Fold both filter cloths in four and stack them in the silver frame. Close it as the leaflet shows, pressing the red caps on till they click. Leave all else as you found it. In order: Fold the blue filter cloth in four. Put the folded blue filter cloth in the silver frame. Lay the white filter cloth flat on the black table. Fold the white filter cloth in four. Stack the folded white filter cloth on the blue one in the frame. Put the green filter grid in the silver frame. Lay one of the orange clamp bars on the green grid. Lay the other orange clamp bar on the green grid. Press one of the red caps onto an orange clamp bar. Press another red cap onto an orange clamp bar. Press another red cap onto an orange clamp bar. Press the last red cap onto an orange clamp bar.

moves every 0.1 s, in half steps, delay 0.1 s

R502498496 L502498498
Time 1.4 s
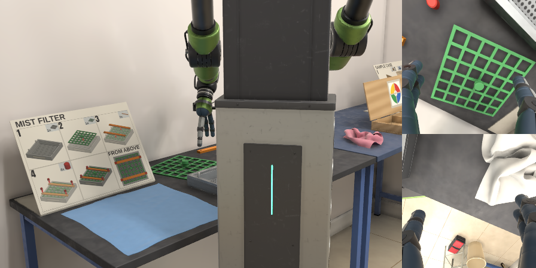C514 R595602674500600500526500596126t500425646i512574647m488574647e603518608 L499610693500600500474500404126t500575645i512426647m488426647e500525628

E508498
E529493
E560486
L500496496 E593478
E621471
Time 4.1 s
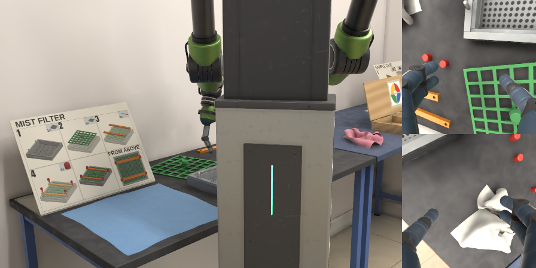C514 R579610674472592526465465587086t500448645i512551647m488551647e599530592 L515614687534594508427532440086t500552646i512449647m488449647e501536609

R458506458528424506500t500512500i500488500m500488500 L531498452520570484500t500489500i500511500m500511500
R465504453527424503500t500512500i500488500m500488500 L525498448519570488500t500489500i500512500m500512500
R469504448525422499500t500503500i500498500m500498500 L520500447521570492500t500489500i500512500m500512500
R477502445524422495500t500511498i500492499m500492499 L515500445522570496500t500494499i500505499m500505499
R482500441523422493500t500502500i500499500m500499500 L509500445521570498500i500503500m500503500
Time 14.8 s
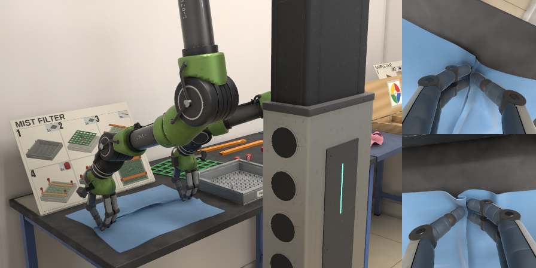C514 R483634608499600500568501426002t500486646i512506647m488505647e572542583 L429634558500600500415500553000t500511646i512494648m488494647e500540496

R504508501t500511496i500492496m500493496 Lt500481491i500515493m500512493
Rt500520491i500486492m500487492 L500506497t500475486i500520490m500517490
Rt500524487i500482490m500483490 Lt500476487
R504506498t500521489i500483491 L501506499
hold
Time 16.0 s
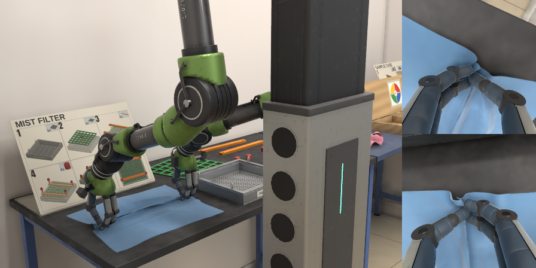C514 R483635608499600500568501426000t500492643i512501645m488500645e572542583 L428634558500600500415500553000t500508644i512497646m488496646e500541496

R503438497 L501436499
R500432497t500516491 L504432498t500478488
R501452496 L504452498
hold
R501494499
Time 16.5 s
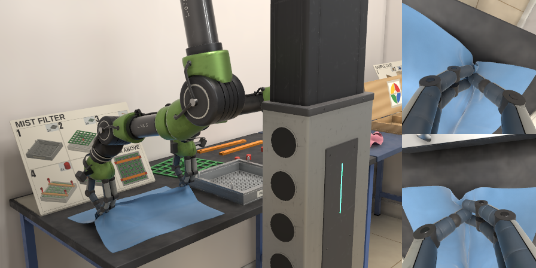C514 R483623607500600500568500426000t500495642i512499644m488499645e576542582 L429623558500600500415500553000t500508644i512497645m488496646e504540493

hold
hold
R500460500 L503458500500496500500
R501418499 L503418500500492500500
R501388499499498499500 L503388500500490500500
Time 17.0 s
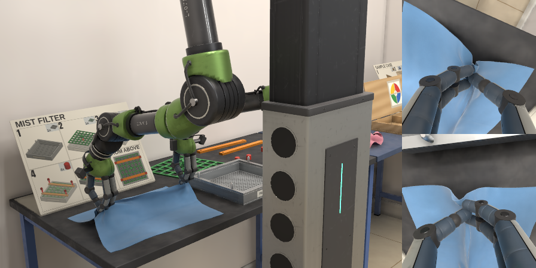C514 R482619608500600500568500426000t500495642i512499644m488498645e576542582 L429619558500600500415500552000t500508644i512497645m488496646e504539493

R503386500 L501386501500490500500
R503396503499504499500 L496396513
R506410508499510499500 L491410530
R509432514499520499500i500487493m500487493 L481430556500502500500
R512450522501526499500 L476448576499508499500
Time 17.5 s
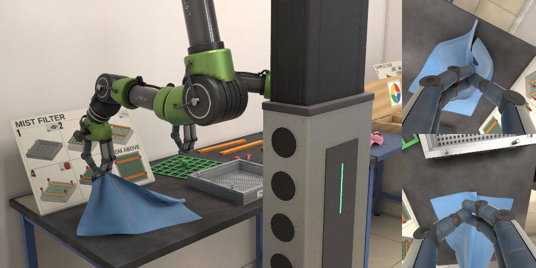C514 R483598608500600499566499425000t500495642i512499644m488498645e579542581 L428598560500600500412500548000t500508644i512498645m488496646e505539491

R515462525501532499500m500487492 L469460589499512499500
R515468525501532499500t500514493i500489494m500489494 L471466593500514500500
R514472524500532500500t500508496i500494496m500494496 L472472594501514499500
R512478522500532500500t500501499i500499499m500499499 L476480593501512499500
R509488520500532500500t500495502i500504501m500504501 L479488590500508500500
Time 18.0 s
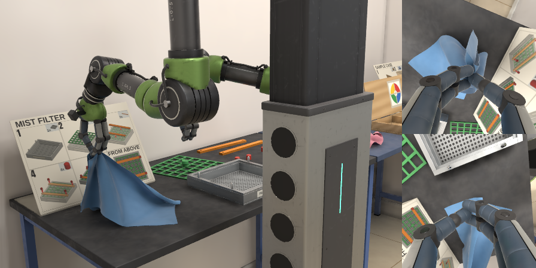C514 R486588614500600499545499411000t500495642i512500645m488499645e578542581 L421588581501600499417501556000t500508644i512498645m488496646e491542503

R506496520501530499500 L482496587501506501500
R505502518501530499500t500497501 L482500587501506501500
R505504515501528499500 L483502585
R505506513500528500500t500503499i500497499m500497499 L486504580500504500500
R506512508500526500500t500512494i500490495m500490495 L488510568
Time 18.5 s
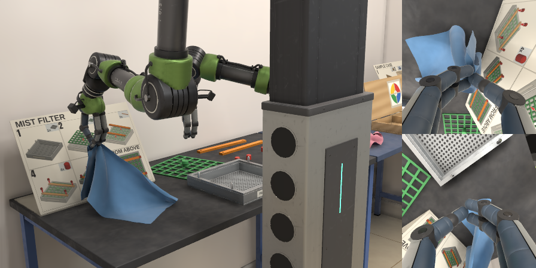C514 R487588618501600499524499403000t500491644i512503646m488503646e575542582 L417588601500600499420501560000t500508644i512498645m488496646e480541518

R507528493500518500500t500520489i500484491m500484491 L494526536
R508542471t500516491i500487493m500487493 L501542496
R511552447t500508496i500493497m500493497 L507552454503498500500
R513552430t500501500i500499500m500499500 L510552430503494500500
R514552417t500495503i500503502m500503502 L513552416501492501500
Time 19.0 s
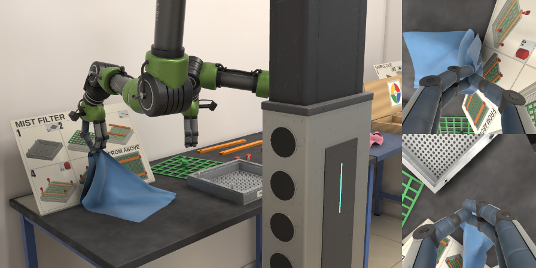C514 R488596613501600499513499401000t500495642i512500644m488500645e575542582 L416596603501600499420501560000t500508644i512498645m488496646e478541522

R514552415t500496502m500503501 L514552415501490501500
R513554416t500497501 L513554416500490500500
R512554420i500501500 L513554419500490500500
R512556423t500503499i500498499m500497499 L512556423499492501500
R512558429t500512494i500491495m500490495 L512558429499494501500
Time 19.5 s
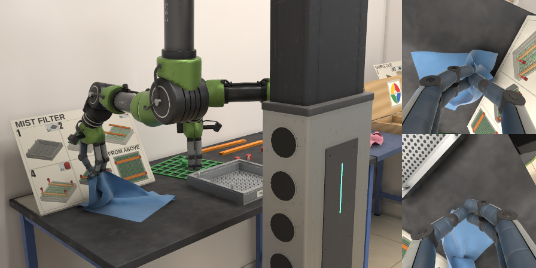C514 R491608595501600500514500401000t500491644i512502646m488503646e578542584 L419608585501600500416500554000t500508644i512498645m488496646e486542510

R512558432t500520489i500484491m500484491 L512560432499494501500
R511560433t500516491i500487493m500487493 L511562433500494500500
R512560435t500508496i500493497m500493497 L511562433500492500500
R512562435t500501500i500499500m500499500 L511562436500492500500
R511560436t500495502i500503501m500503501 L512560435499492501500
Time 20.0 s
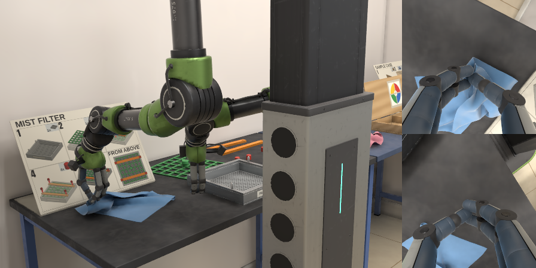C514 R493622580501600500514500401000t500495642i512500645m488500645e575542585 L420622570501600500413501549000t500508644i512498645m488496646e493542502

R511558439t500495502i500503501m500503501 L511556439
R509538459 L508540456500496500500
R504518479t500498501
R503504494t500503499i500497499m500497499
Rt500512494i500490495m500490495
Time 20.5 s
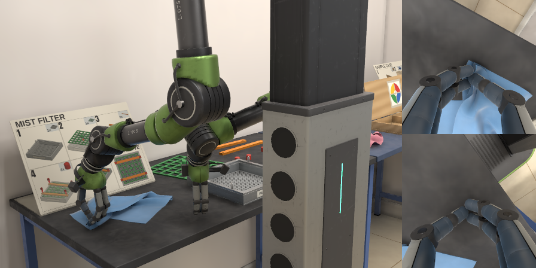C514 R494631570501600500514500401000t500490644i512503646m488503646e570542584 L422631560501600500411501546000t500508644i512498645m488496646e497541500

Rt500520488i500484491m500484491
Rt500516491i500487493m500487493
Rt500508496i500493497m500493497
Rt500501500i500499500m500499500 L501498499
R501498499t500495503i500503502m500503502 L501496499
Ri500503501m500503501
Rt500497501
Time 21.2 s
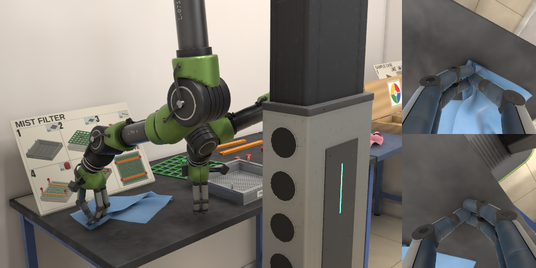C514 R494631570501600499514499401000t500493643i512501645m488501645e570542584 L422631560501600500411501546000t500508644i512498645m488496646e497541500

hold
Rt500503499i500497499m500497499
Rt500512494i500490495m500490495
Rt500510495i500493496m500493496 Lt500481490i500513493m500514492
Rt500499500i500505500m500505500 Lt500494496i500501498m500502497
Rt500487503i500515502m500515502 Lt500509500i500487501m500488500
Rt500483503i500515502m500515502 Lt500514501i500482501m500484501
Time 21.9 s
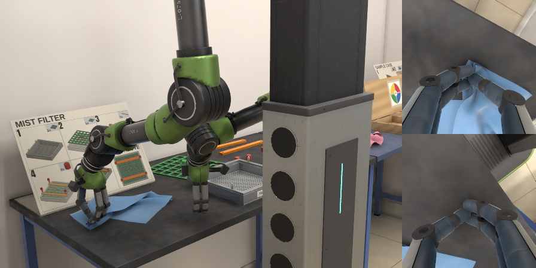C514 R494631570501600499514499401000t500494642i512501645m488501644e570542584 L422631560501600500411501546000t500508644i512497645m488495646e497541500

Ri500517502m500517502 Lt500517502i500481501m500482501
Rt500493501 Lt500509502i500489501m500490501
Ri500506500m500506500 Lt500503501i500496501
Lm500500501
R503486500 L503484500i500501500m500501500
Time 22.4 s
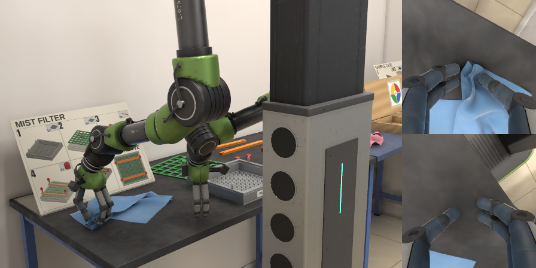C514 R494631570501600499514499401026t500477645i512521647m488521647e570542584 L422631560501600500411501546027t500523646i512478647m488478646e497541500

R503460500 L503460500m500501500
R496438502500498500500t500492500i500509500m500509500 L504440498t500508500i500492500m500492500
R486432503500492500500 L508432497500498500500t500509500m500491500
R469440509500482500500t500493500 L514438494500494500500
R451452514500470500500 L521450492500490500500
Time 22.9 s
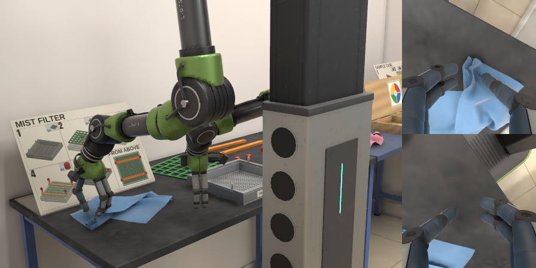C514 R494624570501600499514499401033t500474646i512525647m488525647e572542585 L422624560500600500411501546033t500526646i512476647m488476647e499541497

R437462520500462500500 L524462489500488500500
R433468525501458501500 L522468485500486500500
R437476529501456501500 L518476481500486500500
R444484533501456501500 L512482478500486500500
R447488536500456503500 L509488476500486500500
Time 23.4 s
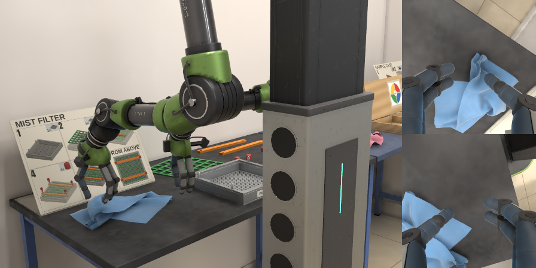C514 R482614574501600499539499408043t500469646i512530647m488530647e569542583 L426614558500600500408500539044t500531646i512471647m488470647e504539492

R447490539500456503500 L509490476500486500500
R439488536500456503500 L519490477500486500500
R429486532500456500500 L529486481499488501500
R420482527500456500500 L536480485499488501500
R413480523500458503500 L542480487500486500500
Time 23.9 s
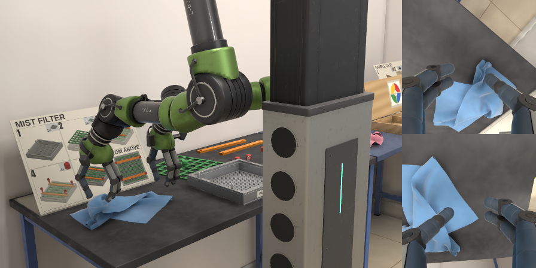C514 R467611583501600499570499429043t500469646i512530647m488530647e563542582 L430611552500600500404500527044t500531646i512471647m488470647e507538488

R413478517500458503500 L542478493500486500500
R414478513500456503500 L542478499499486499500
R417478507499456501500 L541478506499486499500
R417478504499456501500 L541480509500486500500
R432482502500466503500 L534484507500490500500
